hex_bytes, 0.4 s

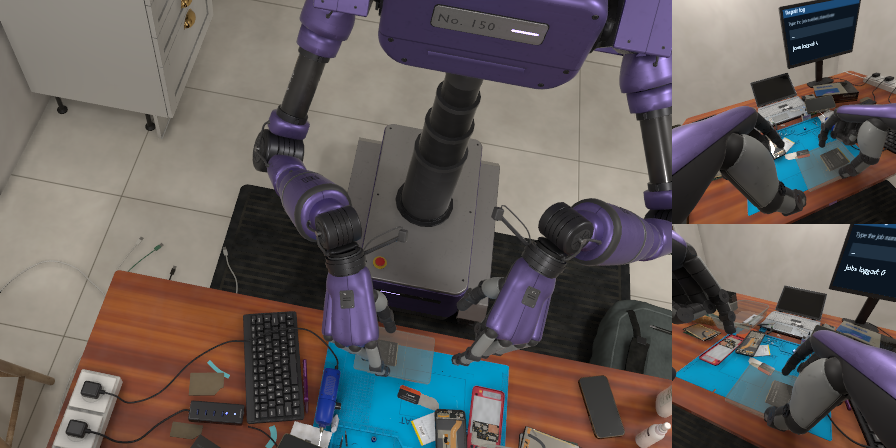R 228 1624 642, 45 89 -8, -16 -1 -99, 55, tips 27 27 218, 28 138 219, 11 79 109, -18 75 98, -39 74 89. L 390 1518 644, -40 91 6, 18 1 98, 73, tips 26 -14 218, 26 -150 220, 11 -76 130, -17 -70 116, -37 -69 105. Camera 1694, 6 85 52, 100 -7 0

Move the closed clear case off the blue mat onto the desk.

7A580D6317BE80986BC34800800800800800800800800800800800800800800800800800800800800800907800800800800800800800800800800800800800800800
